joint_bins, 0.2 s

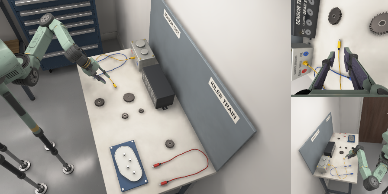R joints -37 102 69 140 98 82 -3, 565 -255 77, 44 -34 -83, -84 16 -51, 27. Torso joints 596. Base. Camera 101 -1002 1073, 44 39 -81, 70 -71 4

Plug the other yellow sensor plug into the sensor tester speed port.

132 128 130 119 121 129 134 57 128 128 128 128
